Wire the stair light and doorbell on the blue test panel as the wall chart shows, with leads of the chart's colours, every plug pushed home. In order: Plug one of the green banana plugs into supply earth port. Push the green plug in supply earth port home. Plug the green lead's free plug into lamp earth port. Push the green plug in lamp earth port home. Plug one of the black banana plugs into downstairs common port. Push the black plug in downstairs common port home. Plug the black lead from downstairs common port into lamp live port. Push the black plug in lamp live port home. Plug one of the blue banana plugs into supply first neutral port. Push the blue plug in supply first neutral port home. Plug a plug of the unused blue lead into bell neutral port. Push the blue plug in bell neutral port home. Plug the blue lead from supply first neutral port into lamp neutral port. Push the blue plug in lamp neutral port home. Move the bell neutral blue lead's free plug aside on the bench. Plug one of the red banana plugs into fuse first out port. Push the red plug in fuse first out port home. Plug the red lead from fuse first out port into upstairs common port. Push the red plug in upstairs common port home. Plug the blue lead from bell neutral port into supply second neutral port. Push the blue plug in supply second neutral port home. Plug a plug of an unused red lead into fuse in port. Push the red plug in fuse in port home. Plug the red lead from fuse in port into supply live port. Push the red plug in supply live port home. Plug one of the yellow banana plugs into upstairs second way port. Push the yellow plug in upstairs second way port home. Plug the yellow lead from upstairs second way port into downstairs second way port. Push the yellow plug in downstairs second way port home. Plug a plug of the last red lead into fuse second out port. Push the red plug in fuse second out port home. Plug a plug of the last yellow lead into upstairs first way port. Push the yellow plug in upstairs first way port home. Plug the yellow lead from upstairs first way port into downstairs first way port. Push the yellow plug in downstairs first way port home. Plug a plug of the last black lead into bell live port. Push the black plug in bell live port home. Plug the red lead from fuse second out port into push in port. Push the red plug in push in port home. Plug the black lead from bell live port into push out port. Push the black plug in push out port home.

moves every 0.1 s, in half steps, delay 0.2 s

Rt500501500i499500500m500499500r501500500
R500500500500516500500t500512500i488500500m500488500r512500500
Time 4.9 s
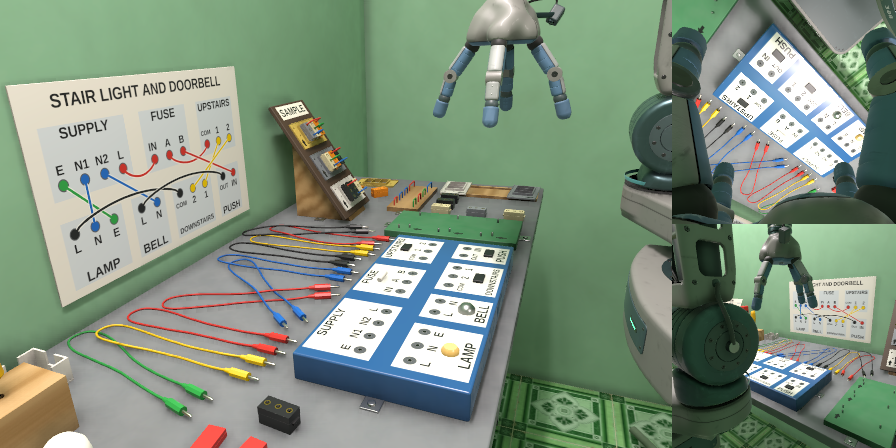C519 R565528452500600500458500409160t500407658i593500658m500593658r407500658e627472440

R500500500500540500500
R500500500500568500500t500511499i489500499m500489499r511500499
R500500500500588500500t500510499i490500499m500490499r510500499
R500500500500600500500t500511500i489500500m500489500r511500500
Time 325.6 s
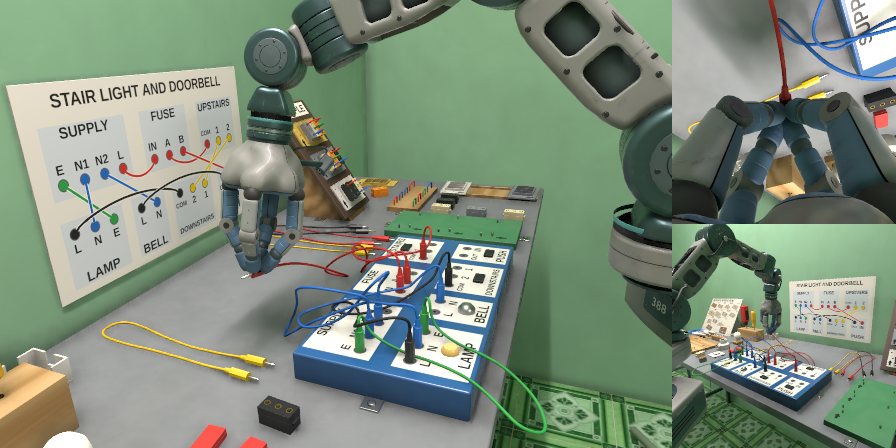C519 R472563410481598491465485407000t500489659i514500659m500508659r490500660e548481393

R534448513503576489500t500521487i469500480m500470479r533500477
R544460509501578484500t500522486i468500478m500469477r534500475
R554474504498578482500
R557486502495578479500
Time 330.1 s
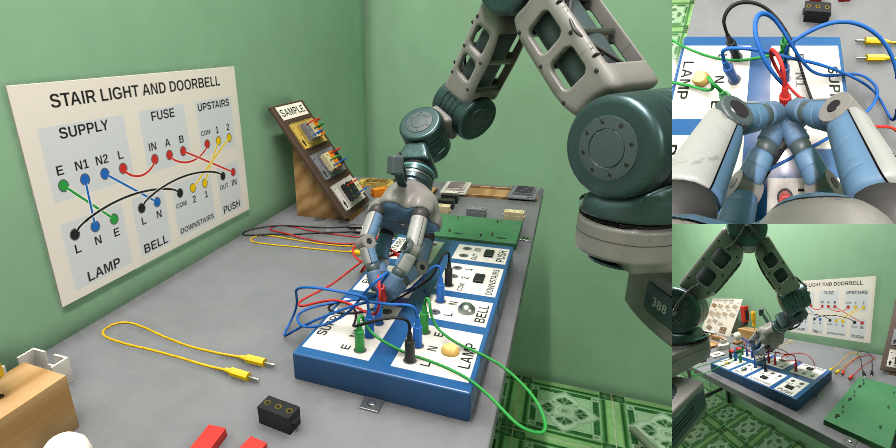C519 R516581410469566432455553572000t500489658i514500659m500508658r491500660e565483431

R500502500t500521487i469500480m500470479r533500477
R501508501t500520488i471500482m500472481r531500479
R500514503t500518489i473500483m500474483r529500481
R500512503t500517490i475500485m500476484r528500482
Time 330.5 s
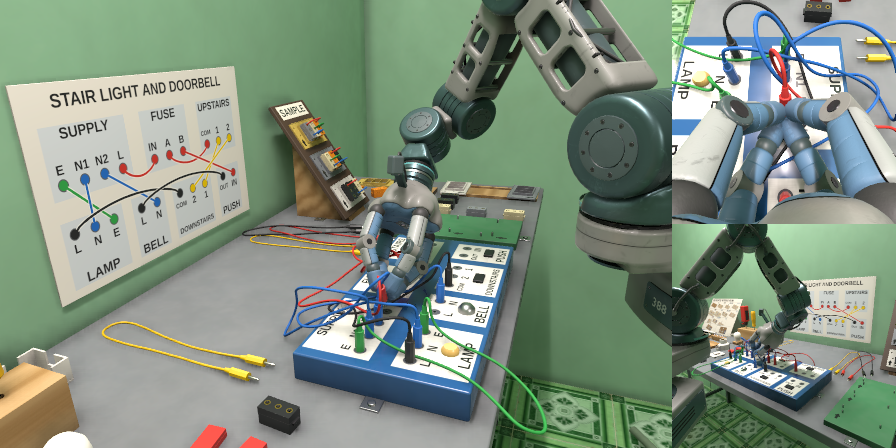C519 R516581410469566432455553572000t500489658i514500659m500508659r491500660e565484431

R501510501m500476485r527500483
R501508501t500516491i476500486m500477486r526500484
R501506501t500512493i482500490m500483490r520500488
R500506503t500513493i481500489m500482489r522500487
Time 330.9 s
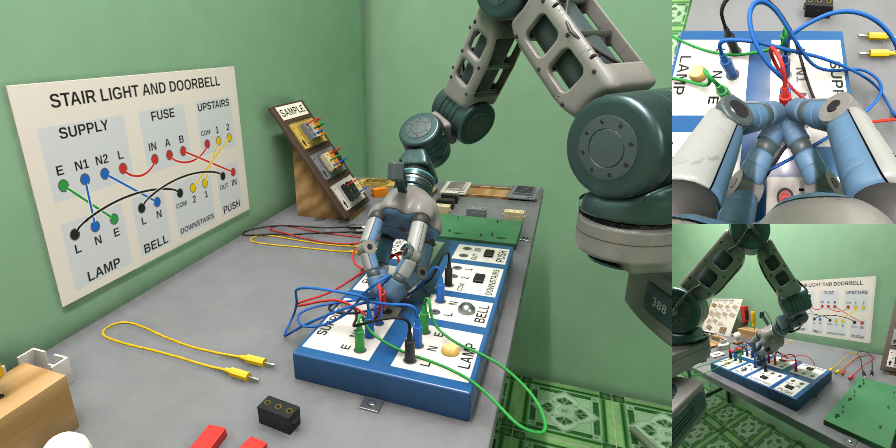C519 R516583411469566431455553572000t500489658i514500659m500508659r490500660e564485433

R499506501t500514492i479500488m500480488r524500486
R500502503t500515491i478500487m500478486r525500484
R502500507
R502500510r525500485
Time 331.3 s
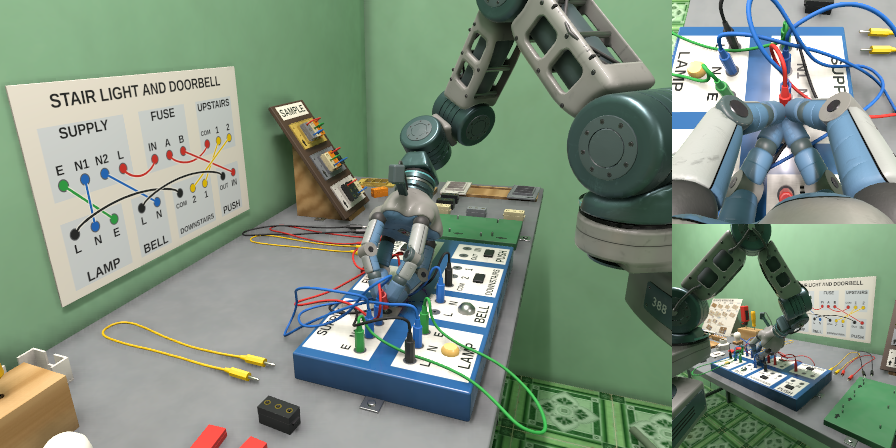C519 R516584411469566432455553572000t500489658i514500659m500508659r490500660e564485433

R502500513
R502500513
R502502510
R502502507
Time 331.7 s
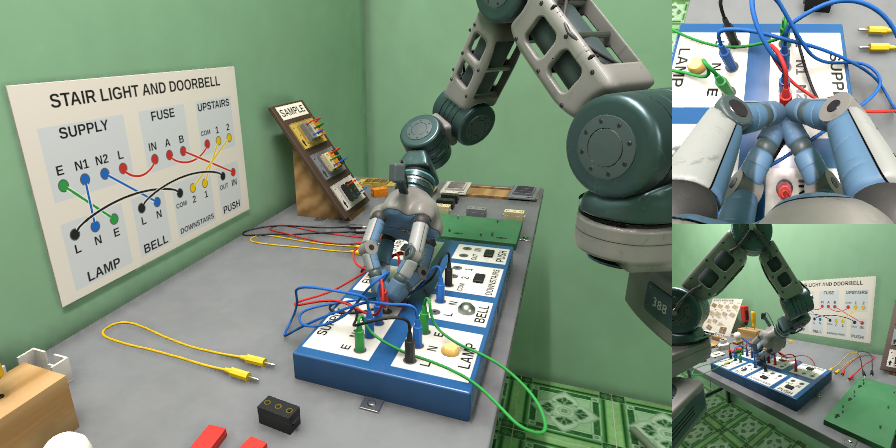C519 R517584413469566431455553572000t500489658i514500659m500508659r490500660e565486435

hold
R499500501
hold
Rt500519489i473500483m500474482r530500480
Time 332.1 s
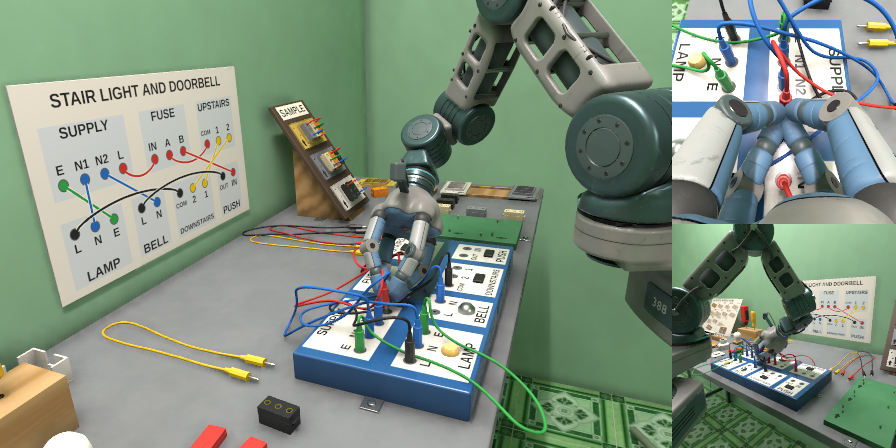C519 R517584414469566431455553571000t500489658i514500659m500508659r490500660e565486435

R499502501t500529480i459500468m500460466r544500464
R499506501t500537471i450500452m500451450r553500447
R500508503t500537470i449500451m500451449r553500445
R499508501
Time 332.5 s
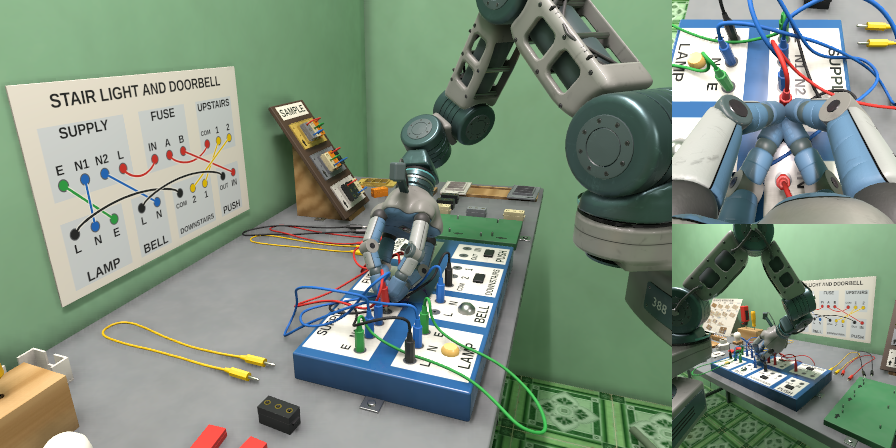C519 R517584414469566431455553571000t500489658i514500659m500507658r491500660e565486436

R497510503
Rt500536471i449500451m500453451r552500446
R497508503t500527480i458500465m500463466r542500462
Rt500509493i481500487m500488489r516500486
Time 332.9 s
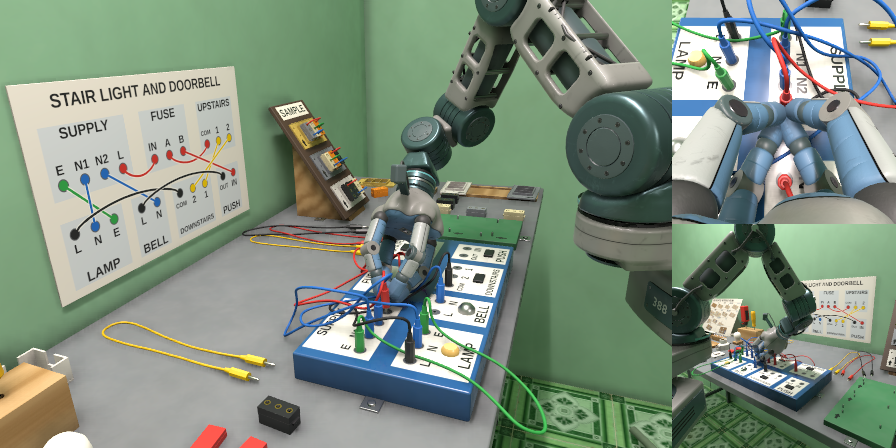C519 R518585414469565431455554571000t500490658i515500659m500506658r491500660e564487436

Rt500495500i500500498m500509499r495500497
Rt500493500i503500499m500512500r492500498
Rt500493501i504500499m500512501r492500499
Rt500494500i504500500m500510501r492500500
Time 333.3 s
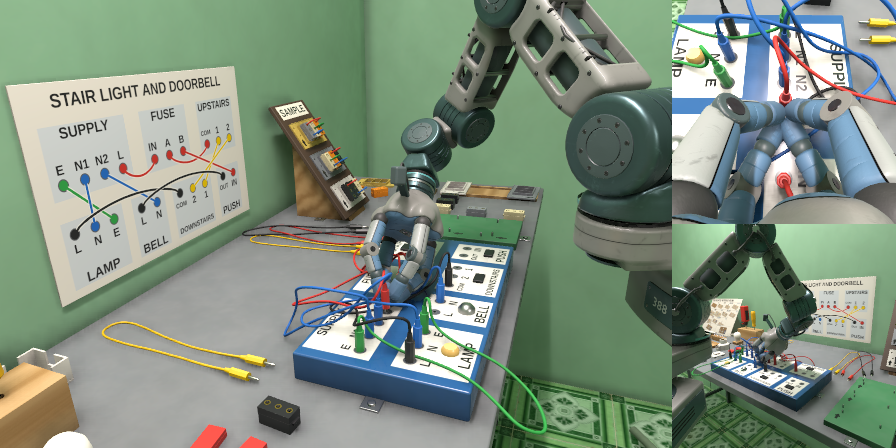C519 R517586415469566431455553571003t500487657i514500657m500510656r488500657e564487436

Rt500496501i502500500r492500501
R500500497501500499500t500493500i504500500m500510501r487500502
R498498496513500493500t500496500r487500502
R498498493527500487500i505500500m500511502r485500503
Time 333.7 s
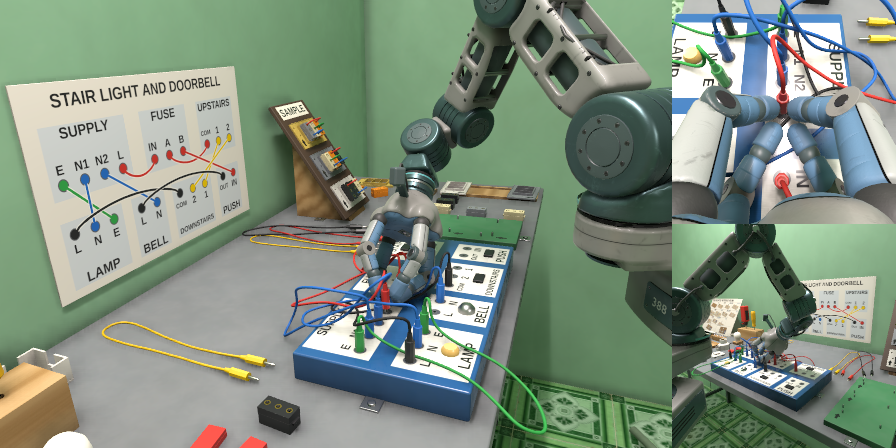C519 R517586415469566432455553572019t500480657i518500657m500518656r485500655e564486436

R498496490535500484500m500510502r486500503
R497494489536500482500m500509503r487500504
R495494487536500482500r489500504
R495492485535500484500r492500504
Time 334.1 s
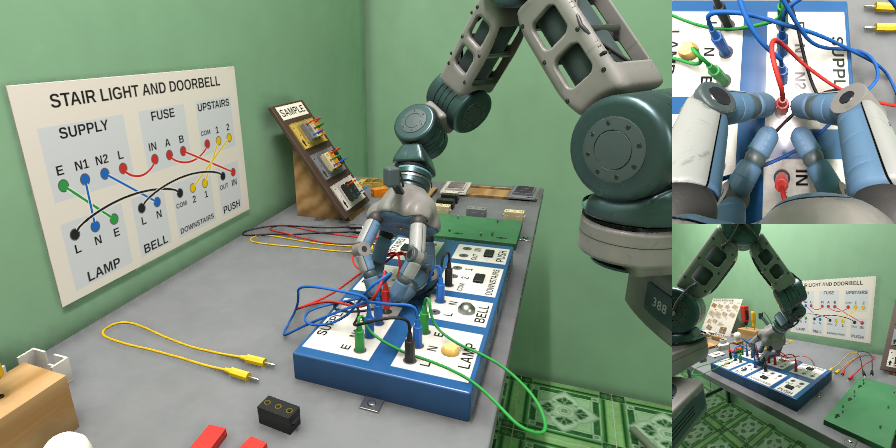C519 R517585414475580446459542581029t500477657i523500657m500525656r476500655e564478419

R494490483535500484500m500502502r496500503
R493492485536500482500m500496500r500500502
R494492486538500484500m500494499r503500500
R495494487538500484500t500503500i497500500m500492499r508500499
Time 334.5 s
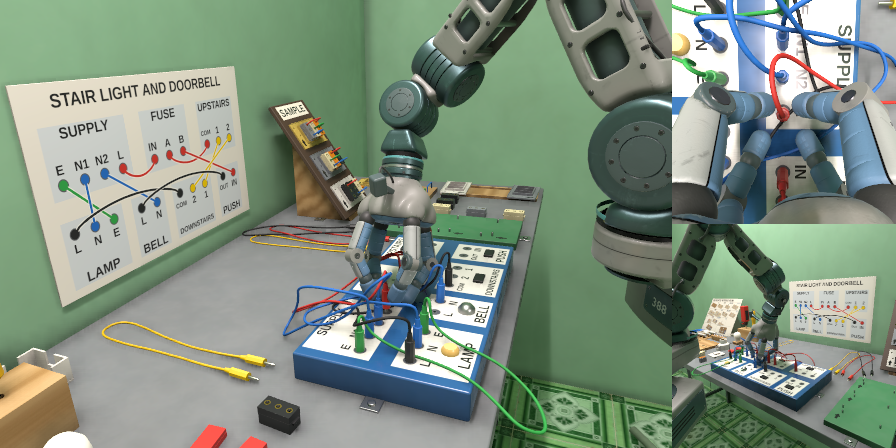C519 R516584412486594468463525589034t500477657i523500657m500530659r468500660e565472400

R497496489535500484500t500503499i496500498m500493497r511500496
R494498492534500485500t500514493i478500489m500477488r528500486
R496498496522500491500t500504498i493500497m500492496r511500495
R500500497510500496500t500512494i481500490m500480490r521500489
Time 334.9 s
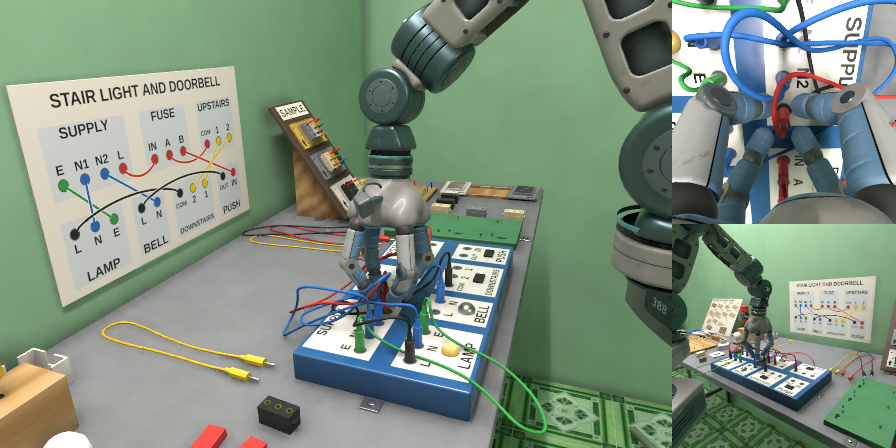C519 R515583410497600493465506594023t500479657i520500656m500521657r476500658e564471386

Rt500497502i502500502m500503502r499500501
Rt500507496i487500493m500488494r514500493
R500500500t500518488i472500479m500473480r529500479
Rt500526480i461500465m500462466r540500465
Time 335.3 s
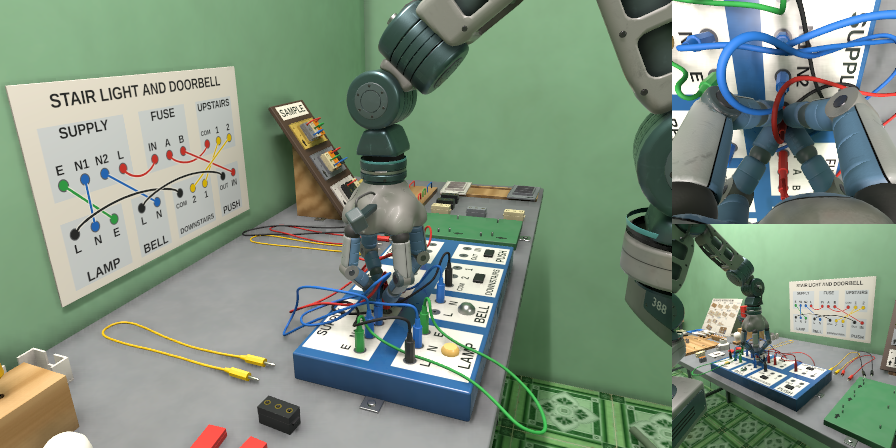C519 R515583410500600500465500594009t500485654i513500653m500513653r486500654e564471384

Rt500525482
Rt500524483i463500466m500464468
hold
hold
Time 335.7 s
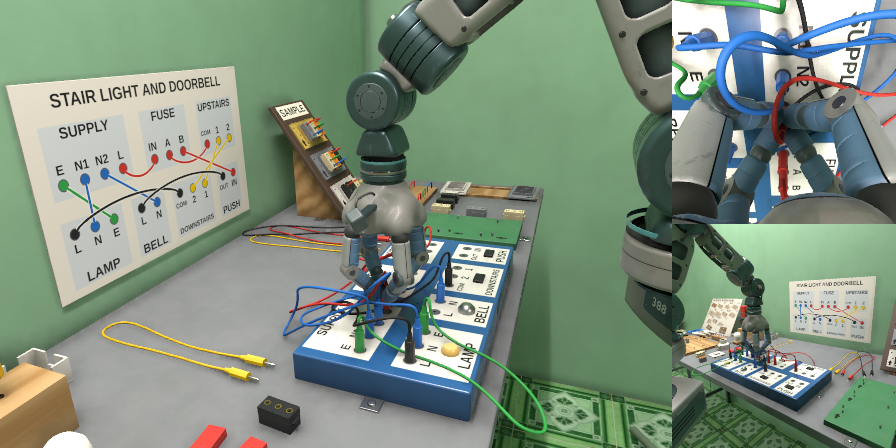C519 R515583410500600500465500594004t500487652i511500652m500511652r488500653e564471384

R500494500
R500490500
R500486500
R500486500
R497492503
R495498509
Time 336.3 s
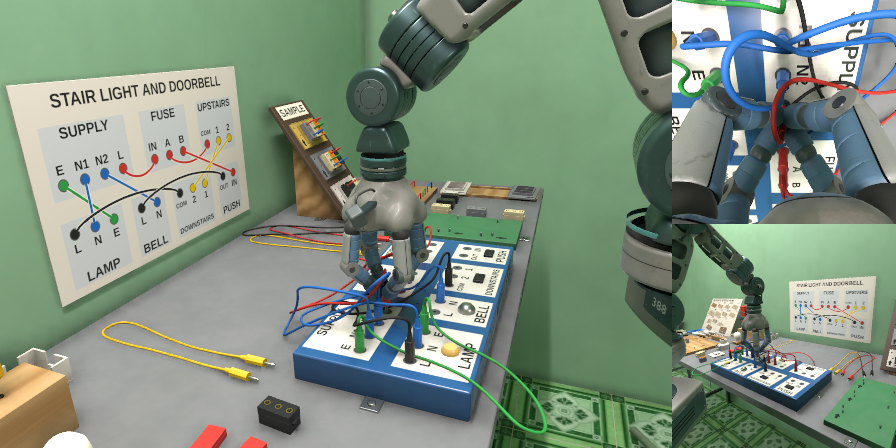C519 R515581410500600500465500594004t500487652i511500652m500511652r488500653e565470384

R493500516
R492500517
R491500519
R489500520
